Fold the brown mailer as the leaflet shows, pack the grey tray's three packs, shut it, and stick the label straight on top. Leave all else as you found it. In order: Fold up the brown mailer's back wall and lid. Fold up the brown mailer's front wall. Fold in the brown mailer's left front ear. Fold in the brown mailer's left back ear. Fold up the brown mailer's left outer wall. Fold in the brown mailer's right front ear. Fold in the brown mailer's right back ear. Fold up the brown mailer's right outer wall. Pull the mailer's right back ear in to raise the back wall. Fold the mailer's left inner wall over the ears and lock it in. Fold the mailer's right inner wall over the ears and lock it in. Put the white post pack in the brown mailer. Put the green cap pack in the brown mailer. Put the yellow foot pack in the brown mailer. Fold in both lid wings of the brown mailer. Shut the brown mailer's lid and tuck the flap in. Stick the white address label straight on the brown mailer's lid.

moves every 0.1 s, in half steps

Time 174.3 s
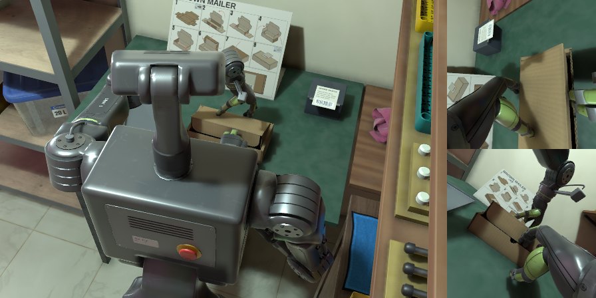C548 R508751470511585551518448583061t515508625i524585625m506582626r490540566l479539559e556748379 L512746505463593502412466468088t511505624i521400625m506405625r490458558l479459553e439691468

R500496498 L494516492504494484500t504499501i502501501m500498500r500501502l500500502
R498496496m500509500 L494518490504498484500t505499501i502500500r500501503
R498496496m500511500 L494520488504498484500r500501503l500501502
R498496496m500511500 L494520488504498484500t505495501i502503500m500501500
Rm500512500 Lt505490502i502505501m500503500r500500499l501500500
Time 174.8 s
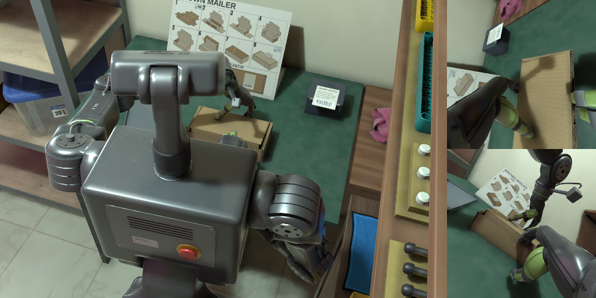C548 R508752469511586550518449584062t515508625i524585625m506584625r490540566l479539559e556748379 L512749504475597506410479462092t510508624i521399625m507403625r490460562l478460556e431695468

Lt505491502r500500497l501499498
hold
Lt505493502i502505501r500499498
R500492498t500505500i500495500m500500501 Lt505495501i502504501m500499500r500499500
R498484488502496500500t500510500m500496501e514494500 L498510496500500496500t505496501i502503501r500500501l500501501
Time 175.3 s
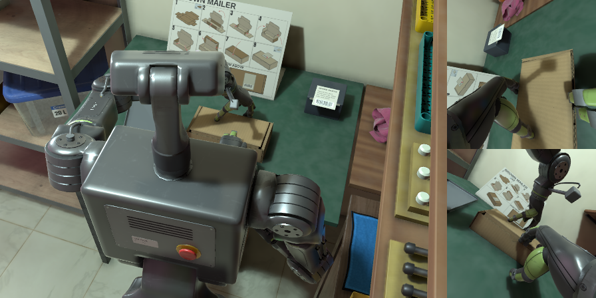C548 R508751468511586550518449584061t515509625i524584625m506585625r490540566l479539559e556748379 L511749504476597506410480462089t511507624i522400625m506406625r490459559l479459554e430695468

R496476478504492500500i500495500m500495500 L496510498502500494500m500498500r499500503l500501502
R494472476508494500500t500503500i500495500m500495500 L498506502502498492500m500499500l500501503
R496470482512496498500t500502500i500495500m500494500 L500504502502498492500r500500503
R496468488514498498500t500503499i499498500m500498499 L498504502502498494500t501498501i500498500m500496500r500500502l500500502
R496472490512500498500t501511498i499496499m500495498r500500498l500500498 L498506502502498494500t501497501r500500502l500500502
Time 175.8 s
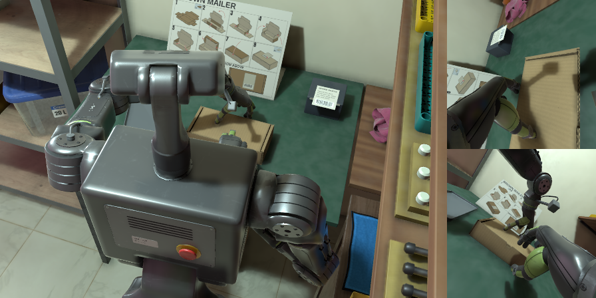C548 R506744464509581558513441580045t515518625i524577625m506578626r490540566l479539559e559747376 L512750504481598506410485460091t514509624i523402626m507404625r490459563l478461557e428697468

R498482494508500498500t500503500i500498500m500497500r500500499l500499500 L498506502502498494500r500500502
Rt500497500i501500500m500499500r500500501l500500501 Lt502494502r500500502l500500502
Ri500501501m500501501r500500501 Lt502493502
Rt500496500i500501500 L496508500t502492502r500501501
R498496498t500504500i500495500m500496500 L494502500t502489501i500505500m500506500
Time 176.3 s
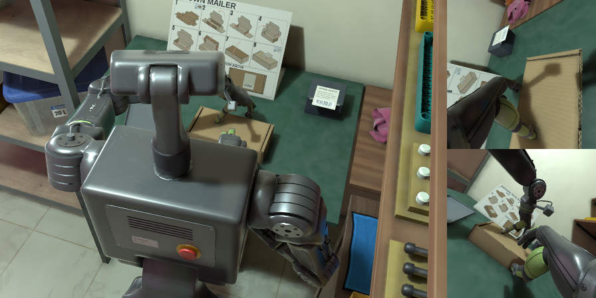C548 R506742463510579561513439578043t515518624i524576626m506576625r490540566l479539560e559748376 L512750505482598507410486459095t514510624i523400626m507401625r490459566l478461559e427697468

R498484498m500495500 L490468500500502496500t501485501i500511500m500512500
R498468500i500495500m500495500 L480434502500506494500t501486501m500512500
R500460500i500499500m500499500 L452432504498516486500t500489500i500509499m500512500
R500460498t501510498i499495499m500496499r500500498l500500498e492500524 L422450507492526480500t500489500i500510500m500512500
R498460496t500502500i500498500m500498500r500500499l500500499e490500526 L406464509490532478500t500489500i500511500m500511500
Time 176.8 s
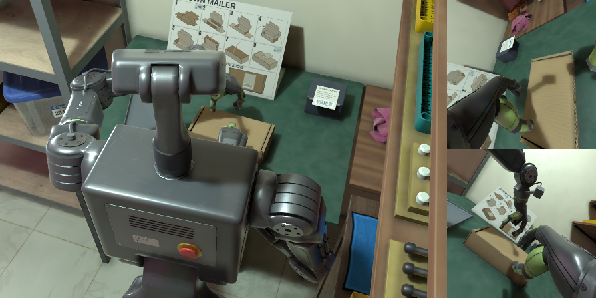C548 R507734464510579560513439578031t515524624i524570625m506571625r490540566l479539559e557748380 L502738506491599506405493470060t515491625i523415625m507418625r490460566l478461559e414694467

R504464502t500509498i499494499m500494499r500501498l500500498e494498524 L410472509492530478500t500491500i500506500m500505500
R538482522502504500500t499496501i500502500m500500501r500500501l500500501e526488514 L446484506494518486500t500498500i500505500m500503500
R576498539504506500500 L484494500t500498500i500503500
R596506547504506500500 Lt500498499m500503499l501500500
R596508547504506498500m500501500 Lt500491498i500505499m500505498r500499498l501500498
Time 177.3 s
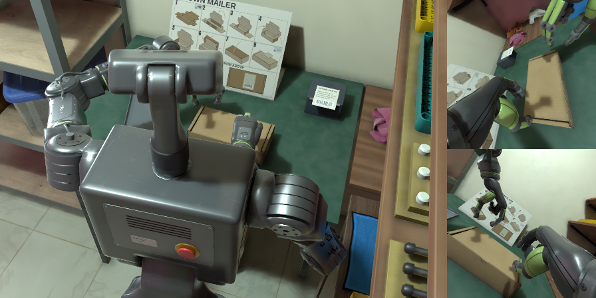C548 R520730471512578562515437576029t515525624i523569625m506569626r490540566l478539559e566744382 L490734507503600502401503485044t515483625i523424626m506425625r490460566l478460560e403695464

R592508547506506498500 Lt500499500i500501500m499500500r500499500l501500500
R588506549506506498500e562464493 Lm500498501r500500501
R588506549504506498500
R592506549504506500500
R592506547506506500500
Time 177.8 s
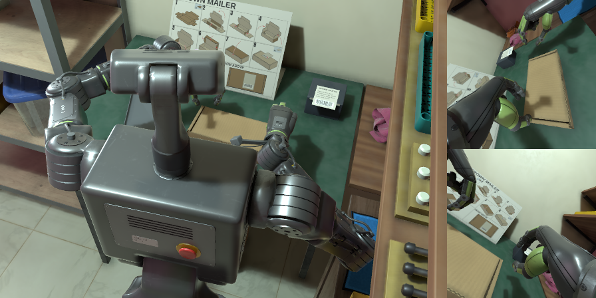C548 R546733486516575564519434573030t515524624i523570625m506569625r490540566l478539559e582735380 L490734507502600502401503484042t515481625i523425626m506425625r490460566l479461559e403695464

R592506547506506498500
R590506547504506498500e530474506
R590506549504506498500e526474512
R590506551506506498500
R586510551506504498500
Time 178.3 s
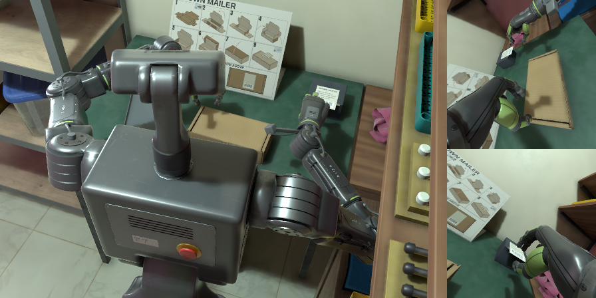C548 R572735500521572566522431569030t515524624i523570625m506569625r490540566l478539559e589728381 L490734507502600502401503484042t515481625i523425626m506425625r490460566l479461559e403695464

R568528557504504498500
R549542562
R522532540
hold
hold
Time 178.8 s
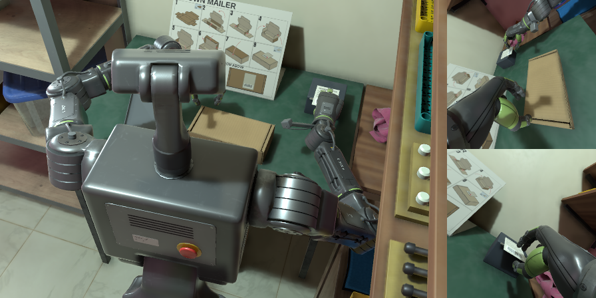C548 R584742512523571567523430567030t515524624i523570625m506569625r490540566l478539559e586729388 L490734508502600502401503484042t515481625i523425626m506425625r490460566l479461559e403695464

hold
hold
hold
R504508508
R508516516502500500500
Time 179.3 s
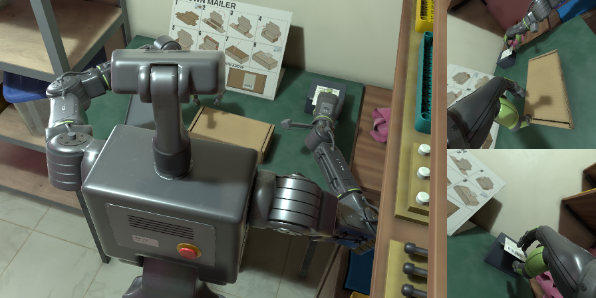C548 R584743512523571567523430567030t515524624i523570625m506569625r490540566l478539559e585729388 L490734507502600502401503484042t515481625i523425626m506425625r490460566l479461559e403695464

R508512522
R508504524
R506500514
hold
R498496498
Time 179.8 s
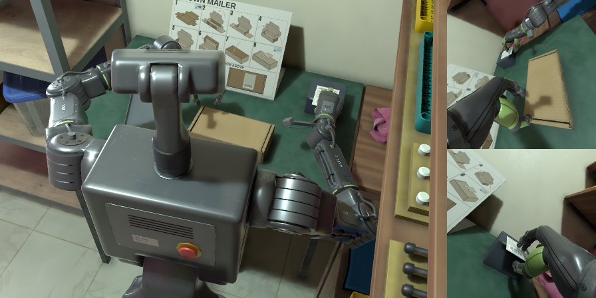C548 R586746517522570567523429567030t515524624i523570625m506569625r490540566l478539559e583730392 L490734507502600502401503484042t515481625i523425626m506425625r490460566l479461559e403695464

hold
hold
hold
Rt500505500i500497500m500495500
hold
Ri500497500m500495500
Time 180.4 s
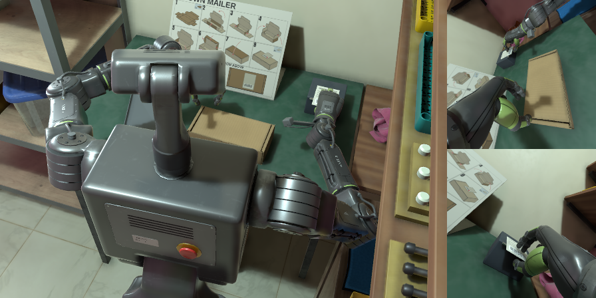C548 R586745517522570567523429567023t515528624i523567625m506565625r490540566l478539559e582730392 L490734507502600502401503484042t515481625i523425626m506425625r490460566l479461559e403695464

Rt500504500i500497500m500495500
Rt500504500i500497500m500495500
Ri500497500m500495499
Rt500504500i500496500m500495499
Rt500504500m500495500
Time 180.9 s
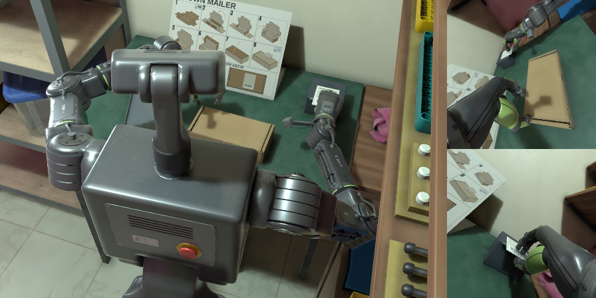C548 R586745517522570567523429567012t515533624i523562625m506558625r490540566l478539559e582730392 L490734507502600502401503484042t515481625i523425626m506425625r490460566l479461559e403695464

Rt500504500i500496500
Rt500505500i500496500m500501500
Rt500500499
Ri500496500
Rt500499500i500496500
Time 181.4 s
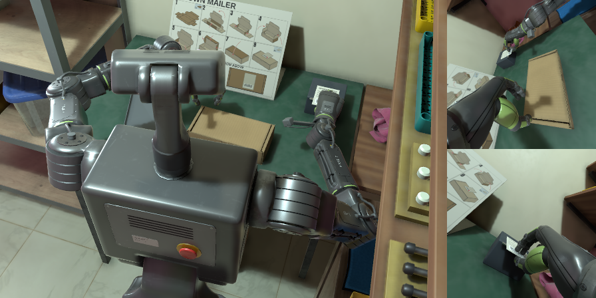C548 R586745517523570567523429567008t515534624i524557625m506558625r490540566l478539559e582730392 L490734507502600502401503484042t515481625i523425626m506425625r490460566l479461559e403695464

Ri500496500
Rt500501500i500501500
Rt501506498i500500499m500498499r500500499l501500499
Rt501510496i499497498m500496498r500500497l501500497
Rt501510497i499495498m500495498
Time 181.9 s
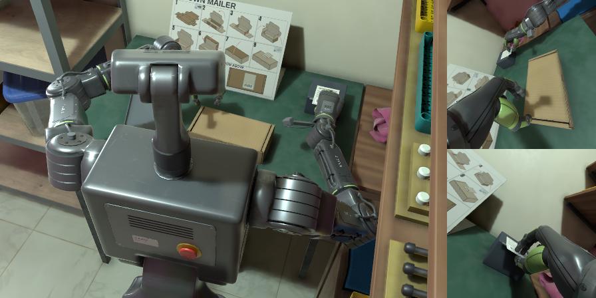C548 R586745517523570568523429566004t515538623i524556625m506558625r490540564l479539558e582730392 L490734507502600502401503484042t515481625i523425626m506425625r490460566l479461559e403695464

Rt501505499i499496499r500500497
Rt500501500m500496498r500500497l500500498
Rt500501500l500500498
Rt500504499i499496499m499495498r500500497l500501498
Rt501506499l501501498
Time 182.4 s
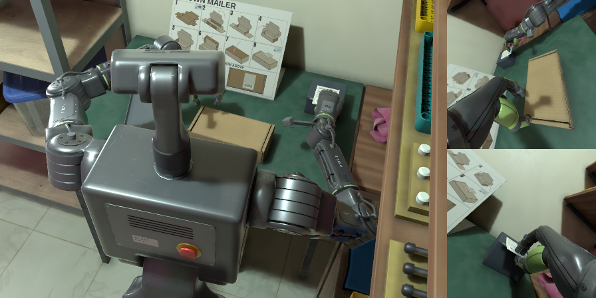C548 R586745517523570568523429566004t515537623i523555625m506557624r490540560l479540554e582730392 L490734507502600502401503484042t515481625i523425626m506425625r490460566l479461559e403695464

Rt501507498i499496499r500501497l501501498
Rt501507498l500501498
Ri500495498m500495498
Rr500501498l500501498
hold
R496496488502502498500r500501499e502502494
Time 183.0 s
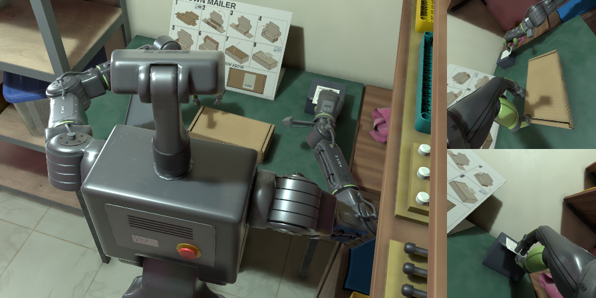C548 R586745517523570568523429566002t515539623i524555625m506556624r490541557l479542551e582730392 L490734507502600502401503484042t515481625i523425626m506425625r490460566l479461559e403695464

R490482472508502496500r499502499
R484468458514500496500t500503499i498494498m500495498
R482456452514498496500t500504499m500495499
R488454460512500496500i499496499m500497499
R488456468510500498500
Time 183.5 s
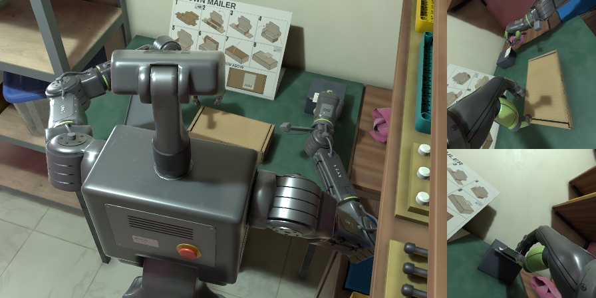C548 R583736508526562574520421558000t515540623i523552624m506553624r490543556l478542551e583733383 L490734507502600502401503484042t515481625i523425626m506425625r490460566l479461559e402695464

R488458472508500498500t500506498 L500500502
R490454472508500496500
R492464478i499496499m500497499e512490488
R494482488e508492496
R498494496502500500500e502498502
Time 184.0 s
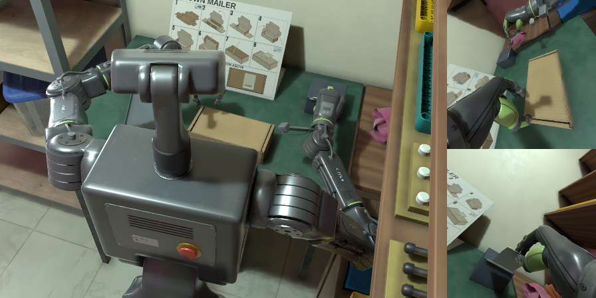C548 R581727502527557577518418554000t515540623i523552625m506553624r490543556l478542551e586731378 L490734507502600502401503484042t515481625i523425626m506425625r490460566l479461559e403695464

hold
hold
hold
R456496488 L498498500
R412498481 L498500502
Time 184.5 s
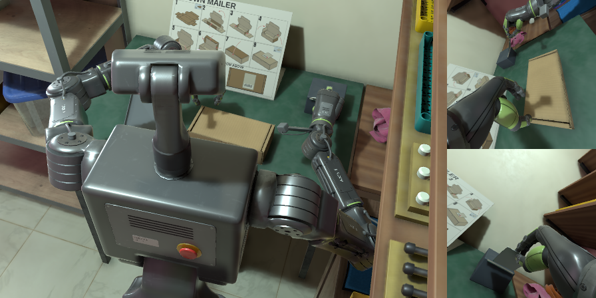C548 R578727502527557578518418554000t515540623i523552625m506553624r490543556l478542551e585733378 L490734508502600502401503484042t515481625i523425626m506425625r490460566l479461559e403695464

R394498477 L498500504
R396498477502502500500e446536512 L498498504
R398498479e444534514 L500498504
R400498479e438532513 L500498504
R400498477502500500500e434530513 L500500504
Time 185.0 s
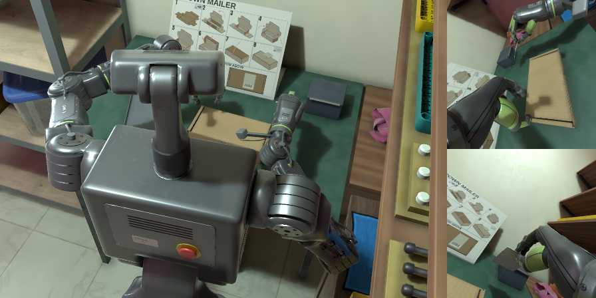C548 R549727496527556578519417553000t515540623i523552625m506553624r490543556l478542551e569742381 L490734509502600502401503484042t515481625i523425626m506425625r490460566l479461559e404695465

R400498477e430528513 L500500502
R402498479502502498500e428524513 L500500502
R400498479e426520513 L500498504
R400500479e426518511 L502498504
R408500479e430514509 L502498502
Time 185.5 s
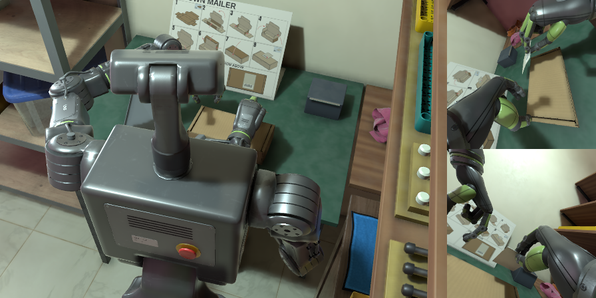C548 R521727491529555578519416552000t515540623i523552625m506553624r490543556l478542551e549749384 L490735511502600502401503484042t515481625i523425626m506425625r490460566l479461559e405695465

R444498486e458506504 L500498500
R482498494e486500502 L500498500502500500500
Re500500502
hold
hold
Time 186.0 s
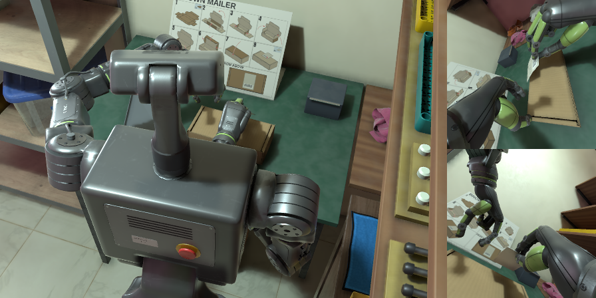C548 R514728489529555578519417552000t515540623i523552625m506553624r490543556l478542551e544750384 L490735511503600502401503484042t515481625i523425626m506425625r490460566l479461559e405695465

hold
R502496496 L500496496
R504498496
R504498498
hold
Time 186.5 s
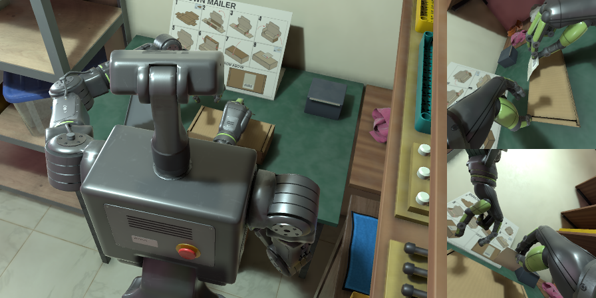C548 R514728489529555578518417552000t515540623i523552625m506553624r490543556l478542551e544750384 L490735511503600503401503484042t515481625i523425626m506425625r490460566l479461559e405695465

hold
hold
R500506498502502502500
R498514498502502504500
R498518496502500506500
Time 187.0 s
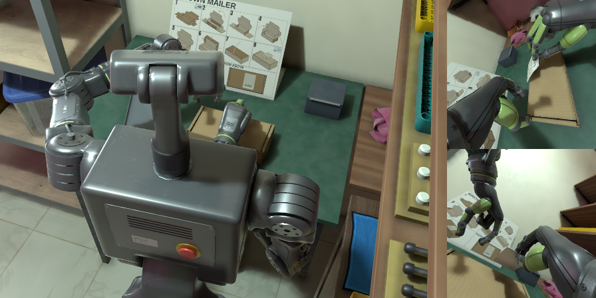C548 R514729489529555578520416551000t515540623i523552625m506553624r490543556l478542551e543750383 L490735511503600503401503484042t515481625i523425626m506425625r490460566l479461559e405695465

R498518496502500506500
R500518498
R500518498t499506498 L504498496
R500516494 L520500492500506500500
R498512490 L536504486500514500500
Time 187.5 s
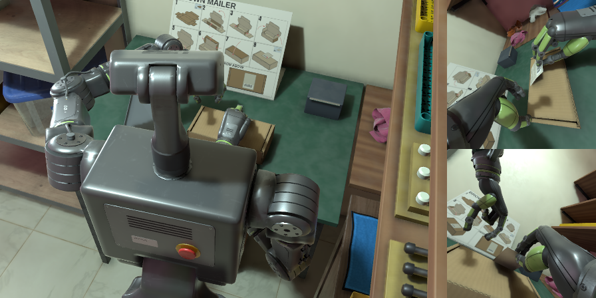C548 R513735489527555579522416550000t515540623i523552625m506553624r490543556l478542551e543751381 L492735511503600502401503486042t515481625i523425626m506425625r490460566l479461559e406695465

R498512488 L542504482500518500500
R498512488 L542504482500518502500
R498512488 L542504482500518502500e540496508
R498512488 L542506482500518500500e538496506
R498514488 L542506484502518500500
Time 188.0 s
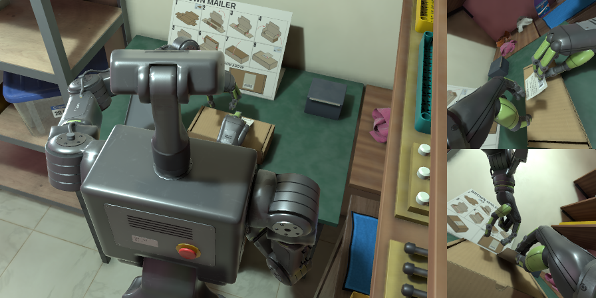C548 R512738486527555579522417550000t515540623i523552625m506553624r490543556l478542551e543751378 L503737506502600501400502503042t515481625i523425626m506425625r490460566l479461559e417695467

R498514490 L540508484502518500500
R498514490 L540508484500518500500
R498514492 L540510482500516500500
R498514492 L540510482500516500500
R498512492 L536512484500516500500
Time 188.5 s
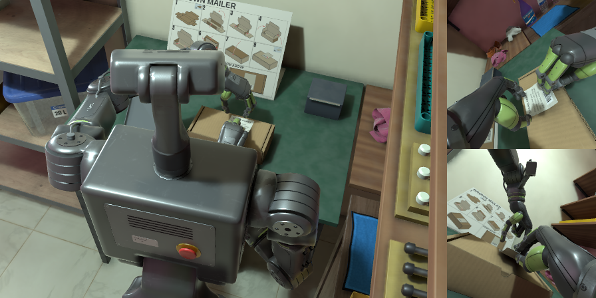C548 R512743484527555579522417551000t515540623i523552625m506553624r490543556l478542551e544751376 L514740502502600501402502520042t515481625i523425626m506425625r490460566l479461559e429697468

R498508494 L522506490
L506500494
hold
hold
hold
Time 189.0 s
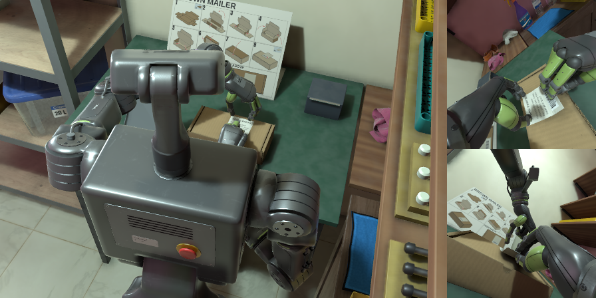C548 R512744483527555579522417551000t514540623i523552625m506553624r490543556l478542551e544751375 L517741501502600501403502524042t515481625i523425626m506425625r490460566l479461559e432697467

hold
hold
L498500500
hold
L500498498
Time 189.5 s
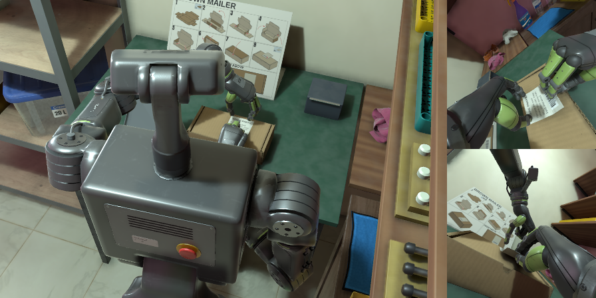C548 R512744483527555579522417551000t514540623i523552625m506553624r490543556l478542551e544751375 L517742501502600501403502524042t515481625i523425626m506425625r490460566l479461559e432697467

hold
hold
Rt500503499i500498499m500498499 L500514496
Rt499500500i500499500m500499500 L502530496502500500500
Rt500498500i500502500m500502500 L502536496
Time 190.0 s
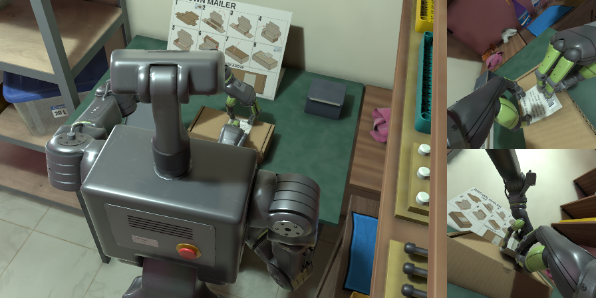C548 R512744483527555579522417551000t514539623i523552625m507553624r490543556l478542551e544751375 L518746501503600502403502524042t515482625i523425626m506425625r490460566l479461559e432699467

R500496500500502500500t500496500i500505500m500505500 L500528498
R502496502494502502500t500493500i500509500m500508500r500499502l500499501 L498524498
R504494506486500506500t500492501i500508501m500507501r501497503l501497503 Lt499499500
R504492508482500506500t501492501i501506501r500498506l501498505
R504492508482500506500t501493501m500502501r500499504l500499503e494500516 Li501499500
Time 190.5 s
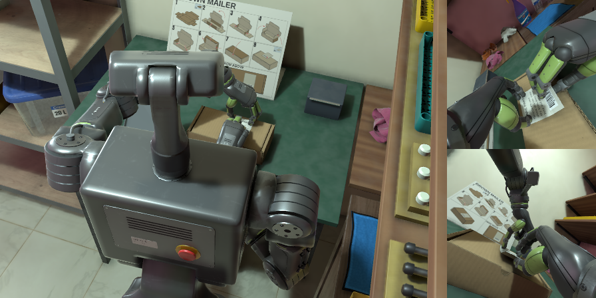C548 R512743484526564573526423559016t515530624i523561625m506561625r490540560l479539555e541751376 L518746501502600503403502524043t515483624i523425625m506425625r490460566l479461559e433699466

R504494508484500506500l500500502e500498522 Lt499498500
R502494506482500506500r500501504l500500502e502496524
R498498494478500508500m500501500e502496522
R494502484474500510500t501500500 Lt499497500
R492506478474500510500t500502500r500500502l500500502e500496516
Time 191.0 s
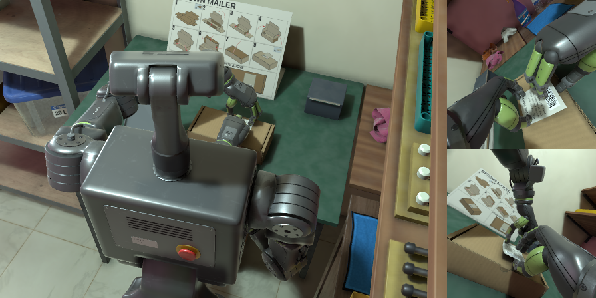C548 R511744482520579558531439573021t515527624i524562626m507562625r490541565l478539557e541751382 L518746501502600503403502524043t516483624i524425625m507425625r490460566l479461559e433699467

R492506476474500508500t500504500r500499501e508494524 Lt498497500
R494506478478500506500r500499501e502496516 Li500499500m499500500
R494506478484500506500t500503500l501500501
R494508478490500504500
R494510480 Lt498497501
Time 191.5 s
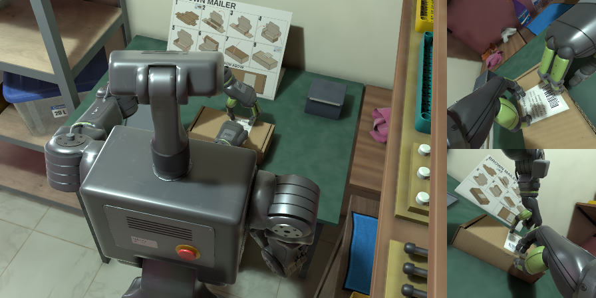C548 R509746476515588545534452581016t515531624i524562626m507563625r490540566l479539559e541750384 L518746501502600503403502523043t515482624i524425625m506424625r490460566l479461559e433699466

R496506488 Li500499500m500500501
Lt498497500
R500500500 Lt498497500i499500500
Li500501500
hold
Lm501500500
R502500502
R502502504 Lm501499500
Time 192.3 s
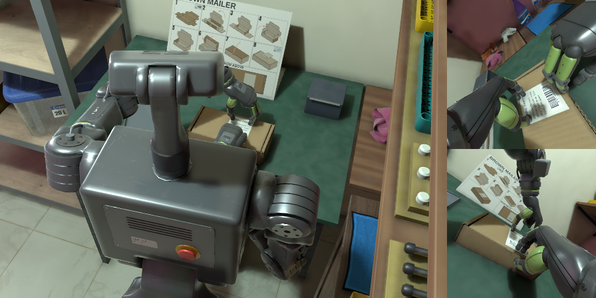C548 R508747475516588545534452581016t515531624i524562626m507563625r490540566l479539559e541750382 L518746501502600503403501523043t515482625i524425625m506425625r490460566l479461559e433699467

hold
Lt498496499
hold
hold
R528482490504508496500t500488500i500512500m500512500 L496506496m500499501
